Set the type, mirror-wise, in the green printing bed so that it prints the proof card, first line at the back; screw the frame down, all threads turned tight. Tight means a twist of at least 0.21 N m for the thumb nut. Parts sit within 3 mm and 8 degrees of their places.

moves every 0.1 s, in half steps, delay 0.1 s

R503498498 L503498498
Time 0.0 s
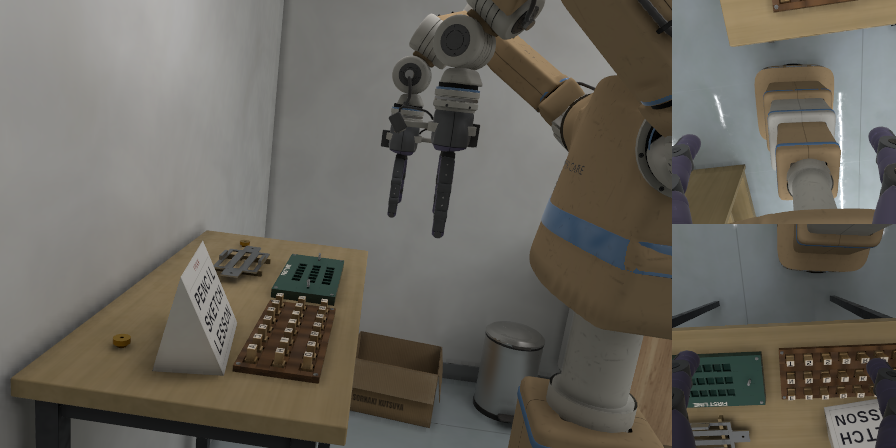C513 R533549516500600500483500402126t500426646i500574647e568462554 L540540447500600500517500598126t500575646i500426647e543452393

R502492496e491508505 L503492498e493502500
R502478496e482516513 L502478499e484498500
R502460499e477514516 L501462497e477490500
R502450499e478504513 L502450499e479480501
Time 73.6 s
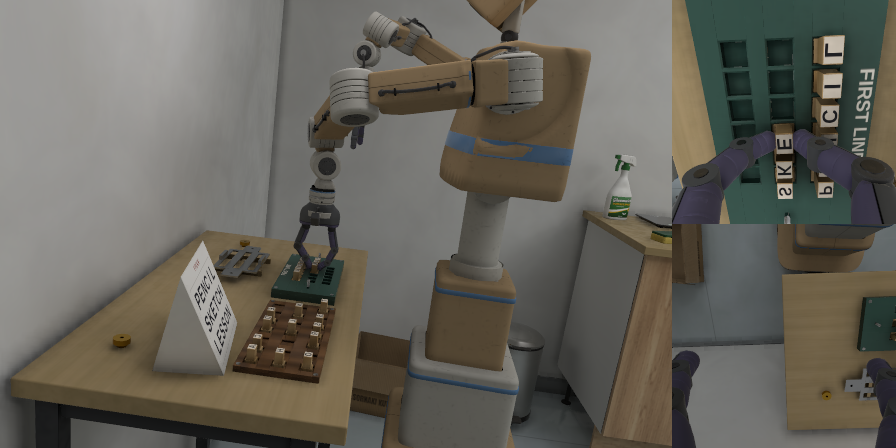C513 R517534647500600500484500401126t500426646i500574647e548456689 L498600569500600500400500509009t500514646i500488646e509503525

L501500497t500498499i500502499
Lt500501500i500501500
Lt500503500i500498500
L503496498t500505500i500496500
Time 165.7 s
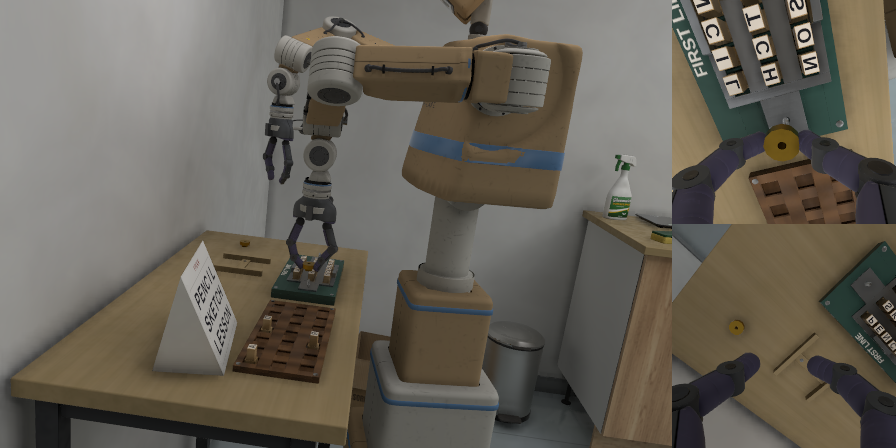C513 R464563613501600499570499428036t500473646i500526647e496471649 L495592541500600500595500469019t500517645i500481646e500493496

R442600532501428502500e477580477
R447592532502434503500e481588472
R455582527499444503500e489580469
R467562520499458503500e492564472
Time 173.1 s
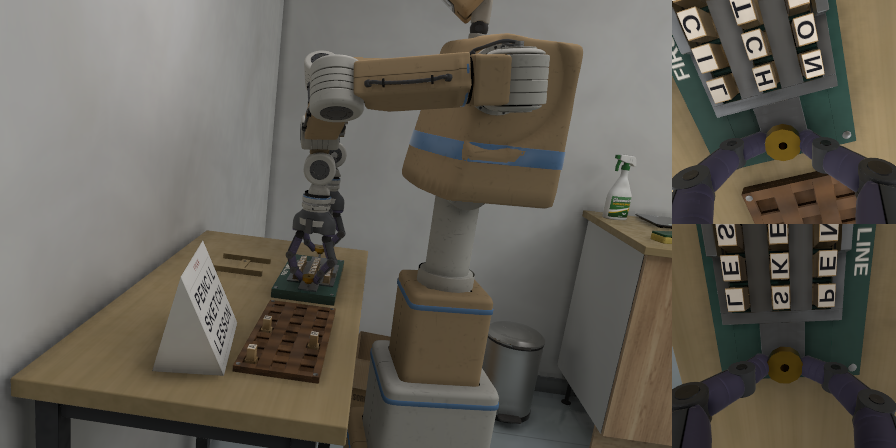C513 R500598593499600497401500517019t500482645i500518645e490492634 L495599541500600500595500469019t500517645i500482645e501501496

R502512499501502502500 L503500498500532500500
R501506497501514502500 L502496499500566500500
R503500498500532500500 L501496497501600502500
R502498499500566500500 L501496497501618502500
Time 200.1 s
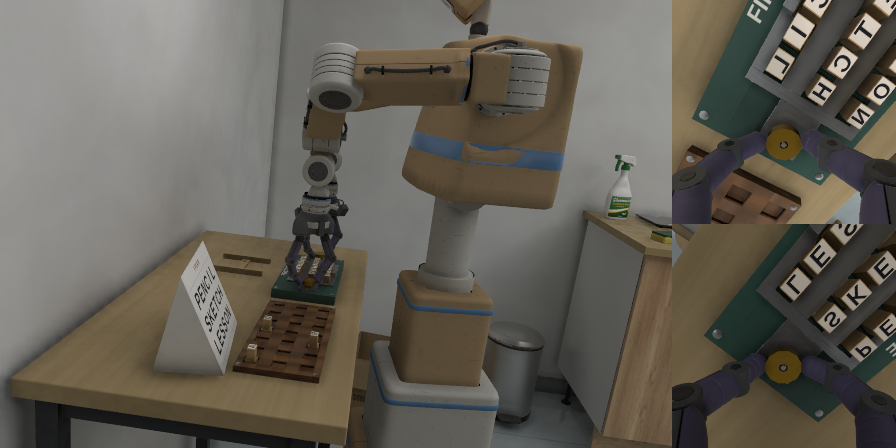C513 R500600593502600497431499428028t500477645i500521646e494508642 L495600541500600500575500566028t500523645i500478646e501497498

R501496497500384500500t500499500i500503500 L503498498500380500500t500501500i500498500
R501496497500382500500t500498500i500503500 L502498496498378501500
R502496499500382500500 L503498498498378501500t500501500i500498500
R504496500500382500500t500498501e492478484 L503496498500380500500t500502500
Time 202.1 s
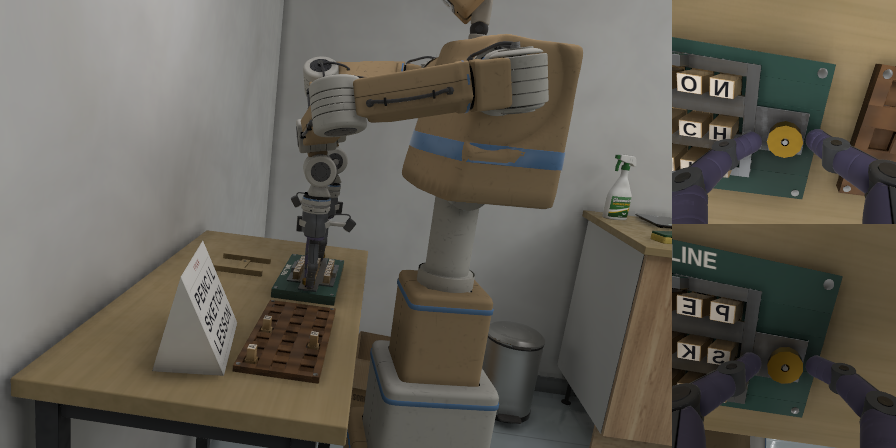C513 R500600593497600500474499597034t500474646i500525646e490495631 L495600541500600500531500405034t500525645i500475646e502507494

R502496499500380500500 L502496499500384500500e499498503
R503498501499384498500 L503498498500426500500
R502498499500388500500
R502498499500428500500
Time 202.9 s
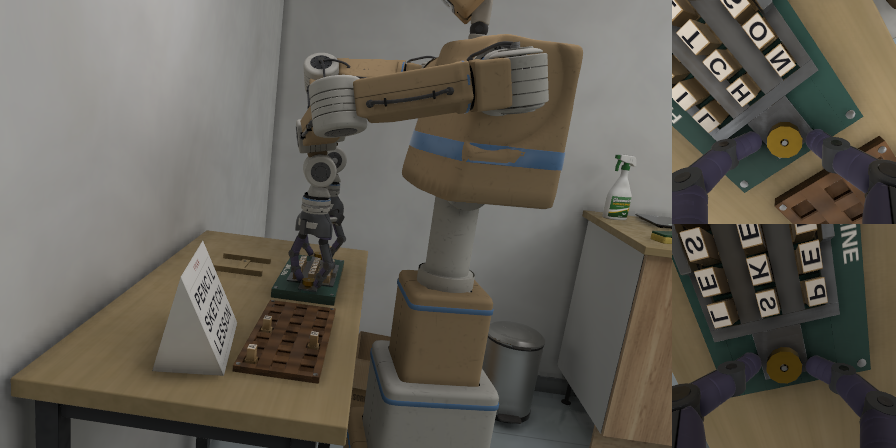C513 R500600593498600498406499534034t500474646i500525646e490492632 L495600541500600500576500436034t500525645i500475646e502507494

hold
hold
L503500498
hold
hold
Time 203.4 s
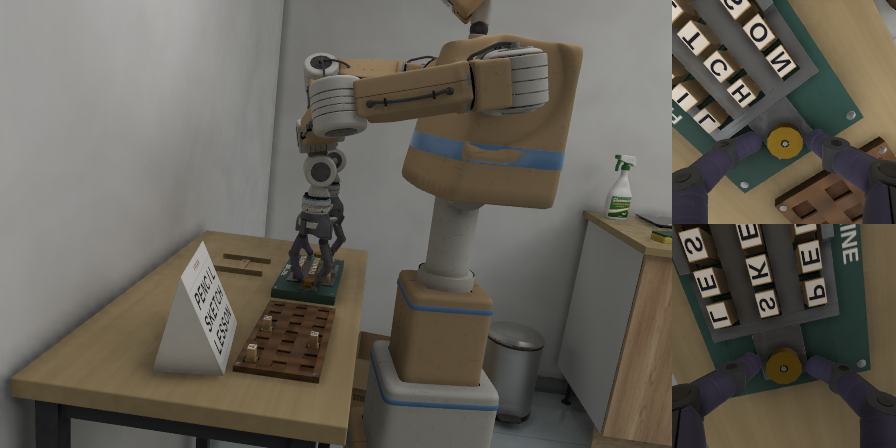C513 R500600593498600498406499535034t500474646i500525646e490492632 L495600541500600500576500435034t500525645i500475646e502507494

hold
R503498501500502500500t500505500i500496500 L502498496500502500500t500496500i500504500
R503498501500506500500 L502500496500504500500
R503498501500506500500t500505500i500496500 L502500499500506500500i500504500
R502498499500506500500t500505500i500496500 L502498499500506500500t500496500i500504500
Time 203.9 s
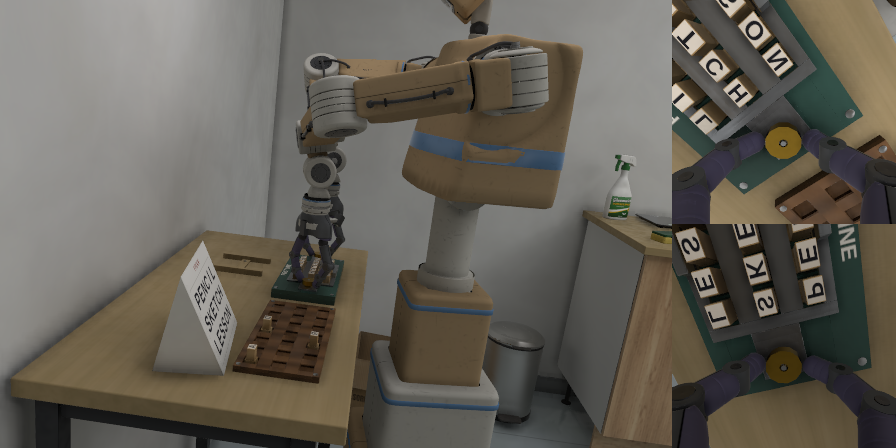C513 R500600593498600498407499537027t500479646i500522646e490493632 L495600541500600500575500434027t500522645i500478646e502507494

R502498499500506500500t500505500i500496500 L502498499500508500500i500504500
R502498499500514500500t500500499i500496501 L503498498500514500500t500501500i500501500
R502498499500550500500t500507498i500492498 L502498499501552502500t500489496i500518493
R502498499500588500500t500520491i500473488 L502498499501592502500t500476489i500535482
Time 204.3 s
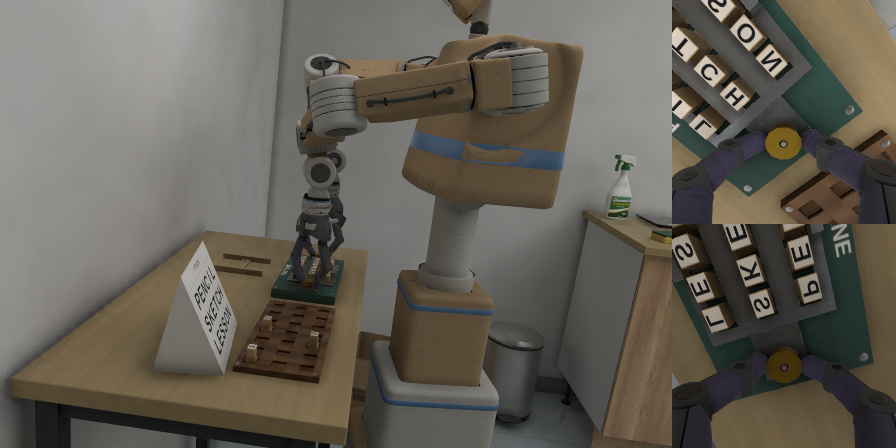C513 R500600593498600498415500552023t500479646i500519647e490494633 L495600541500600500562500422024t500521645i500480646e502506494

R502498499501608502500t500532483i500459474 L503496498500612500500t500467482i500545470e495468510
R502498499501614502500t500534480i500455469 L503496498500618500500t500469483i500543472
R502496499501614502500t500534481 L503496498500618500500t500469483i500544471
R502496499500616500500 L502496499500620500500
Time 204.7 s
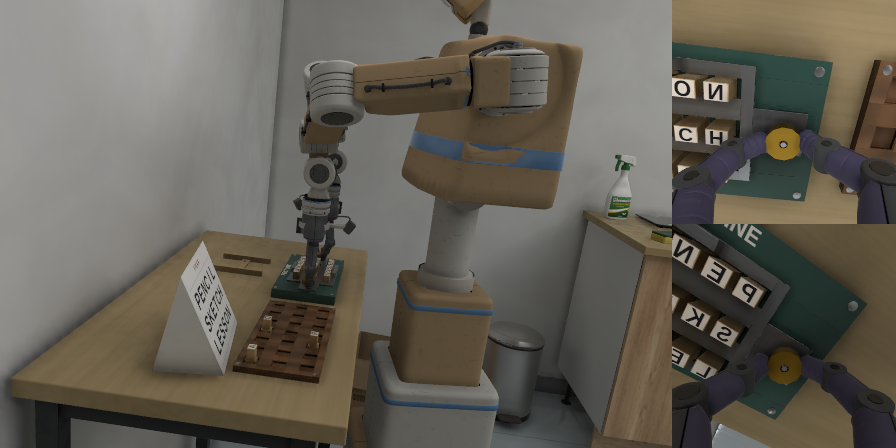C513 R500600593497600500475499597019t500482645i500518646e491498634 L495601541500600500486500401019t500518644i500482645e501501496

R502496499500616500500 L503496498500620500500
R502496499500616500500i500455470 L503496498500620500500
R502496499501616502500e503512501 L503496498500620500500e499494503
R502496499501614502500 L503496498500618500500e501504497
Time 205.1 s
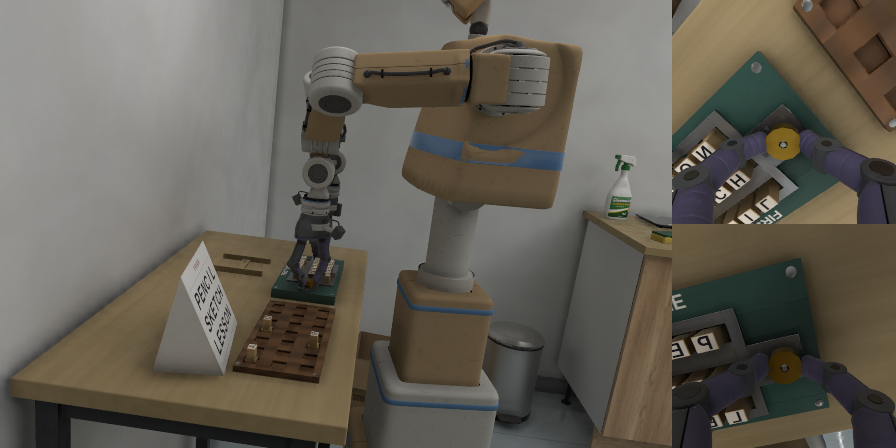C513 R500600593498600502554499584019t500482645i500518646e491502635 L495601541500600500416500445019t500518644i500482645e501497499

R502496499500612500500 L503496498500618500500e501502502
R502496499500614500500 L503496498500620500500e500500504
R502496499500612500500 L503496498500618500500e500502500
R503496498500614500500e502508503 L503496498501616502500
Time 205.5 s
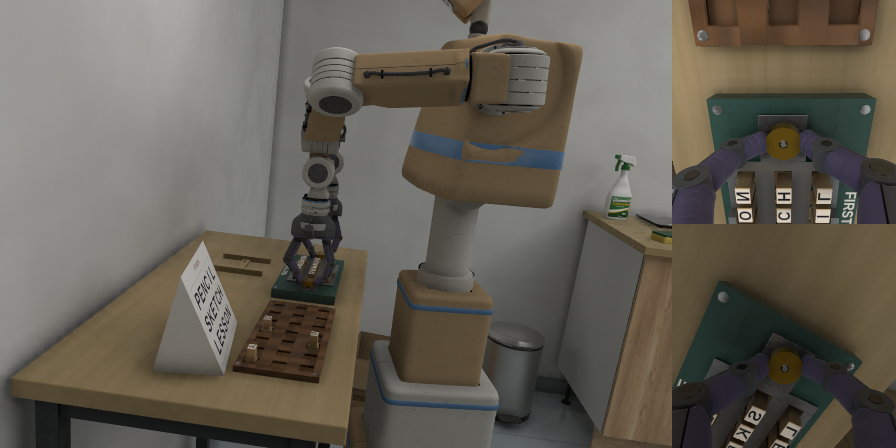C513 R499600593500600503598499520019t500483645i500518646e492505636 L495601541500600500403501525019t500518644i500482645e501497499

R503496498500616500500e499498503 L503496498501620502500e501498497
R503496498500616500500 L503496498500620500500e501504497
R503496498500614500500 L502496496500618500500e500502500
R503496498500616500500e501502506 L502496496500620500500e500498500
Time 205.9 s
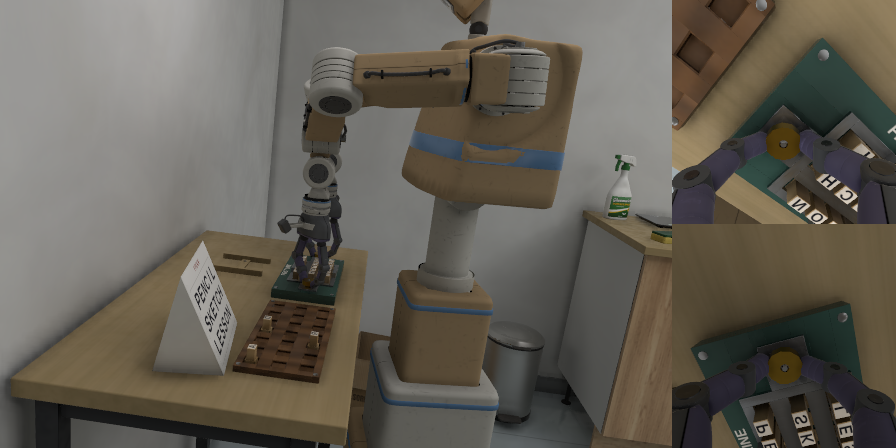C513 R500600593502600501582499442019t500483645i500518646e493506638 L495601541500600500454500589019t500518644i500482645e501497499

R501496497500614500500 L502496496500620500500e500502493
R502496496500610500500 L502496496502614499500
R501496497500592500500 L502496496502594499500e500500496
R501496497500568500500 L502496499501570502500
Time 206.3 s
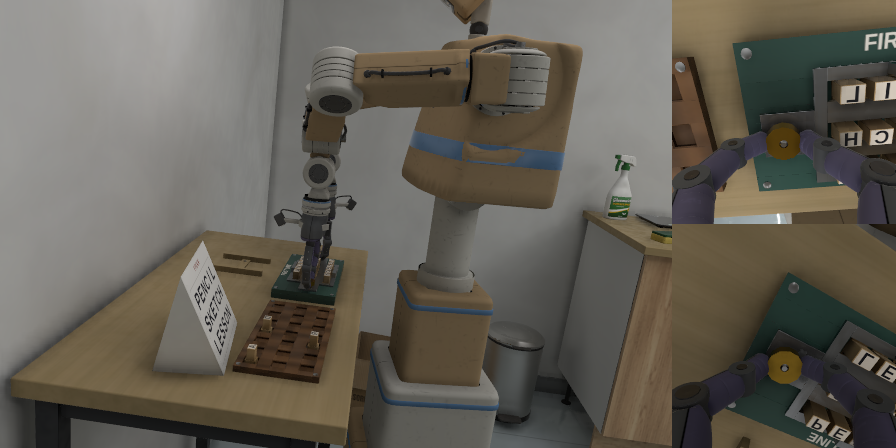C513 R500600593503600499520499402019t500482645i500518646e494508640 L495601541500600500530500595019t500518644i500482645e501497499

R501496497500536500500 L502496499501536502500
L501496497500514500500
R501496497500504500500
hold
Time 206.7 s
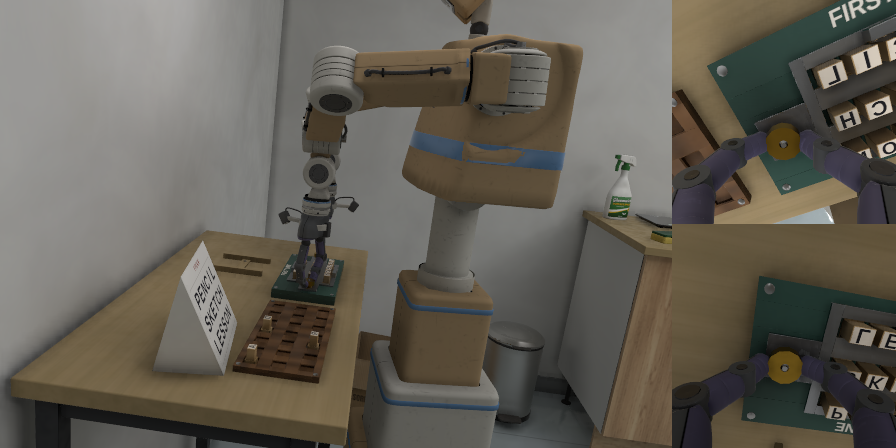C513 R500600593503600499504499400019t500482645i500518646e494508641 L495601541500600500545500589019t500518644i500482645e501497499

hold
L503496498501534502500e500502496
L503496498501568502500e500504496
L503496498500586500500
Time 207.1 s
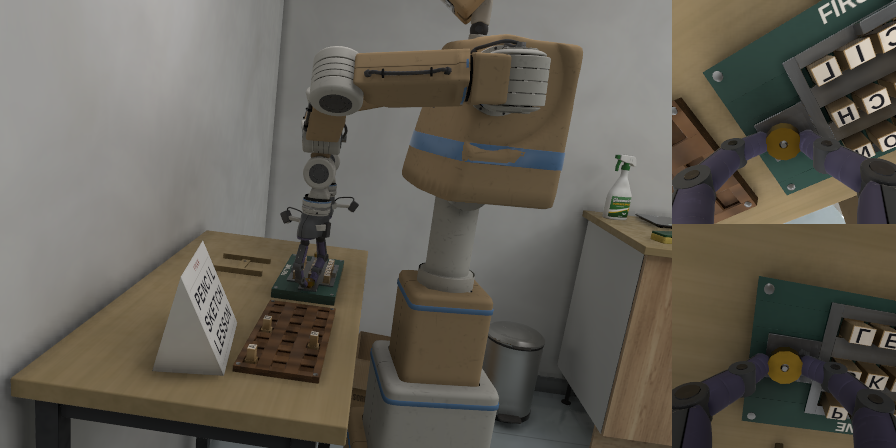C513 R500600593503600499504499400019t500482645i500518646e494508641 L495601541499600500563500577019t500518644i500482645e501497498

L501496497500582500500
L502496499500554500500
hold
hold
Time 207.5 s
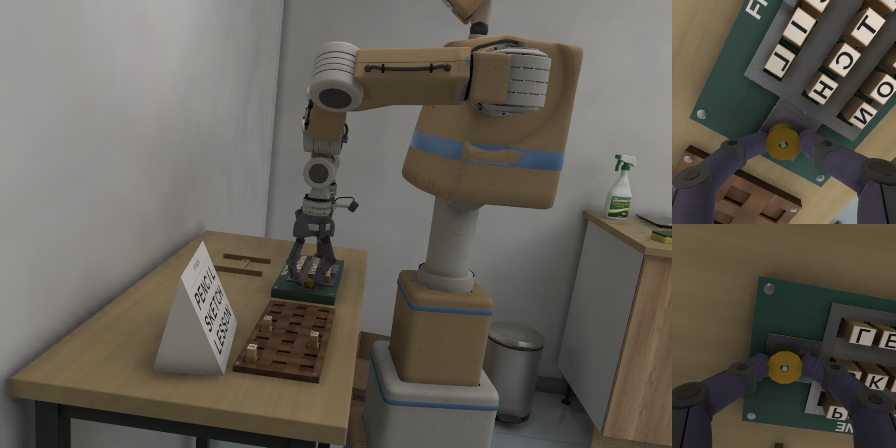C513 R500600593503600499504499400019t500482645i500518646e494508641 L495601541499600500588501548019t500518644i500482645e501495500

hold
L502496496502520499500
L502496496502534499500
L502496496500530500500
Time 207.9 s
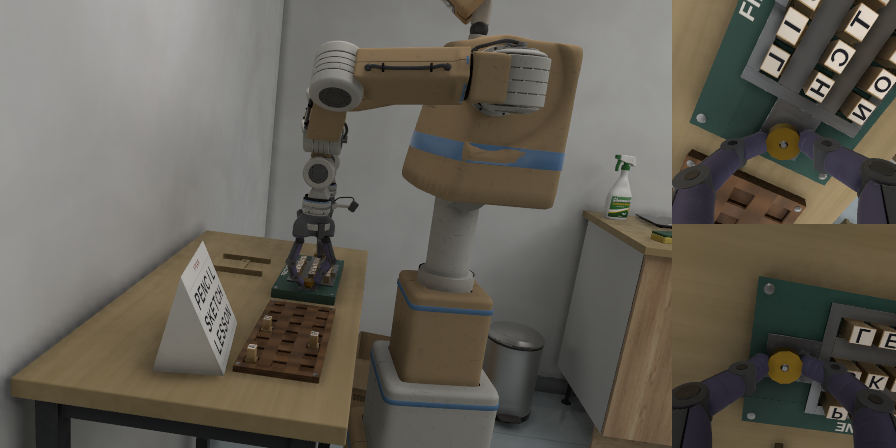C513 R500600593503600499504499400019t500482645i500518646e494508641 L495601541500600500592500539019t500518645i500482645e501494500

hold
hold
hold
hold
L502496499500520500500
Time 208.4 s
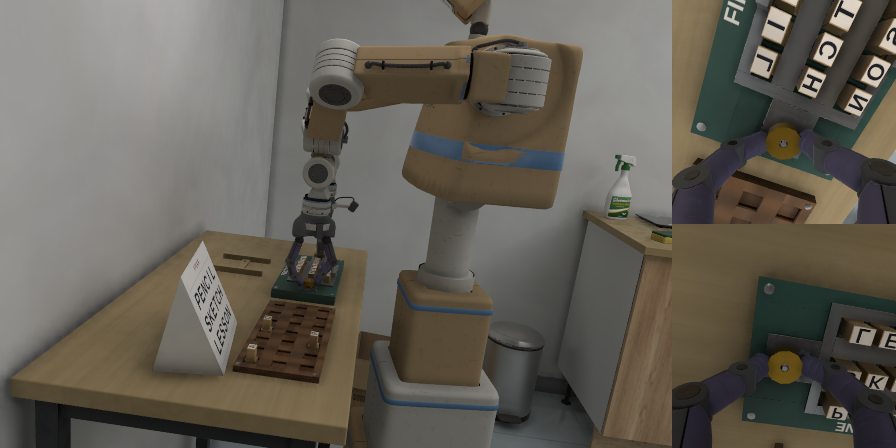C513 R500600593503600499504499400019t500482645i500518646e494508641 L495601541500600500594500534019t500518645i500482645e501494500

L502496499500534500500
L502496499500530500500
hold
Rt500532482i500455468
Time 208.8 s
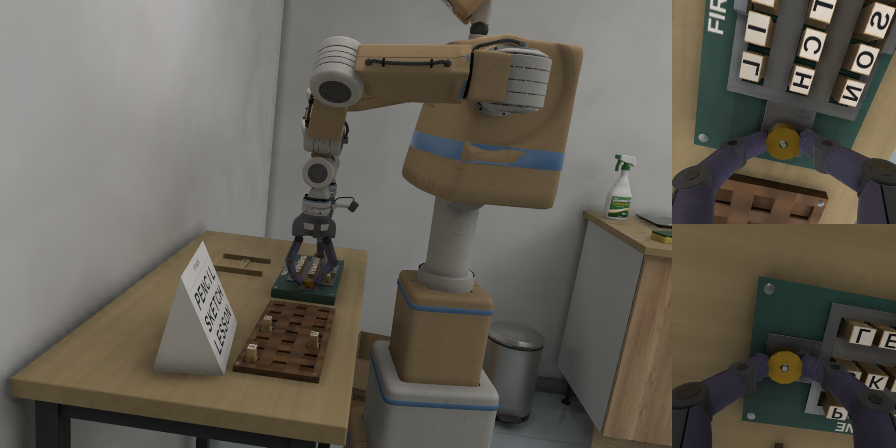C513 R500600593503600499504499400019t500482645i500518646e494508641 L495601541500600500598500519019t500518645i500482645e501493502

hold
Rt500525488i500463479 Lt500476489i500536481
Rt500509497i500486495 Lt500491497i500513496
R501494497t500499500i500501500 L502494496t500501500i500499500
Rt500497500i500503500 Lt500503500i500497500
R502494499t500496500i500505500e497490499 L503494498t500504500i500496500
R503492498t500483500i500517500e495486496 L502494499t500518500i500482500
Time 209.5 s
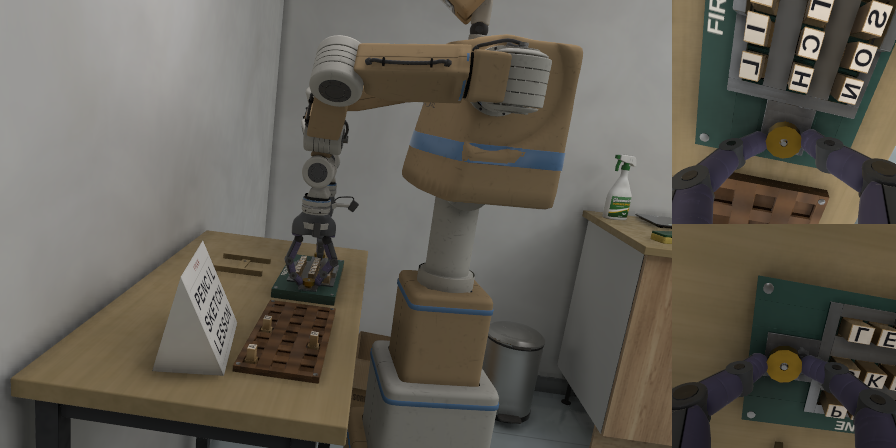C513 R499600593503600499504499400025t500479646i500521646e494508641 L495600541500600500598500518025t500522645i500479646e501492501

R503490498t500481500i500519500e494482494 L502490499t500520500i500482500
R503476498t500486500i500514500e492470495 L503476498t500514500i500486500
R502454499e491454496 L503454498t500504500
R504428500i500504500e489430497 L503428498
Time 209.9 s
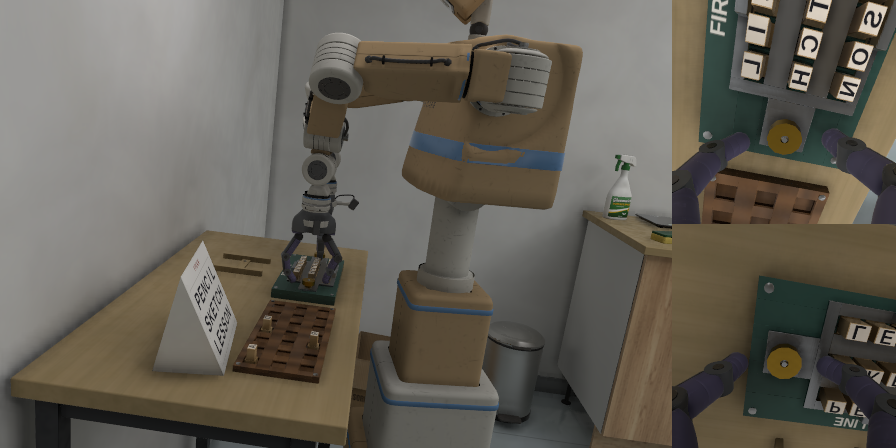C513 R499597593503600499504499400059t500462646i500537646e492502640 L495597541500600500598500518060t500540645i500463646e500488501

R507408503i500501500e491412501 L506408494
R515406514501500502500 L514408480
R525418527502500503500e505420520 L520420467
R528450532 L522450463
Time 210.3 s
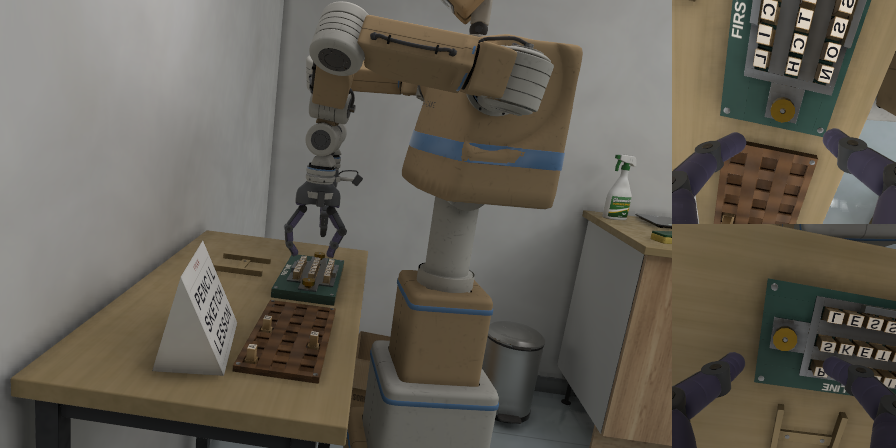C513 R501580595501600499504499400061t500461646i500538646e492484642 L497580538499600500598501518060t500539646i500462646e501475494

R526478528501500502500 L519478465
R518494517 L513494478
hold
L503498498
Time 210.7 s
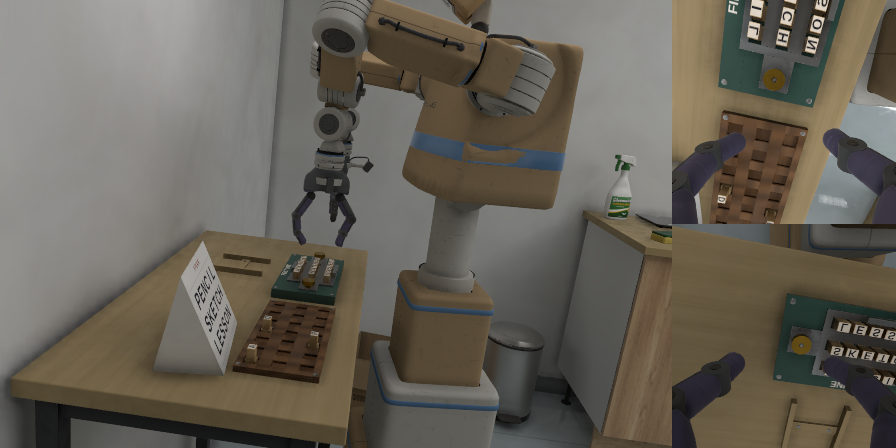C513 R505575600500600499504499400061t500461646i500538646e493482645 L499575533500600500598500518060t500539646i500462646e501472490

hold
hold
hold
hold
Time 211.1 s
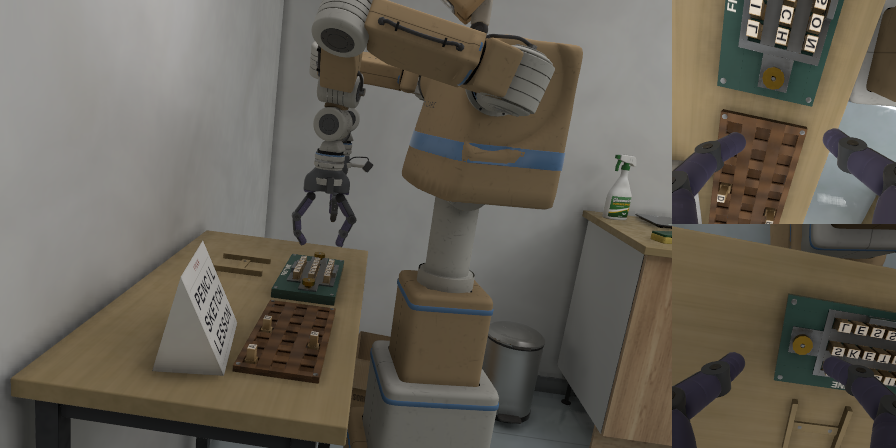C513 R505575600500600499504499400061t500461646i500538646e493482645 L500575533500600500598500518060t500539646i500462646e501472490

hold
hold
hold
hold
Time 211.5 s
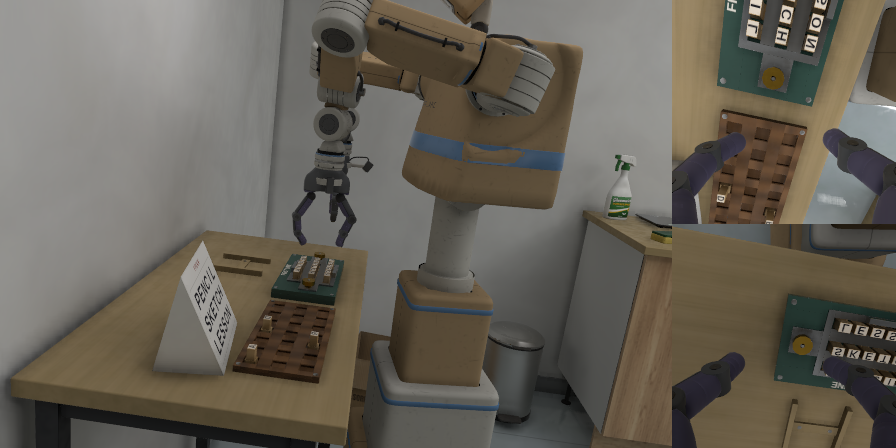C513 R505575600500600499504499400061t500461646i500538646e493482645 L500575533500600500598500518060t500539646i500462646e501472490

done
